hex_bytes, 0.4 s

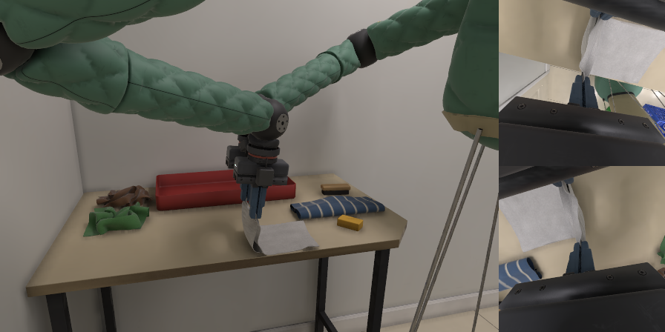R -9 314 820, -11 99 -4, -97 -11 -22, 2. L 13 315 719, -11 99 -2, 97 12 21, 2. Base. Camera 417, 0 28 96, 100 0 0

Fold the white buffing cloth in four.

8025417ED65D7EB7F7FF87FAABC7E99AA801805FFF800800800
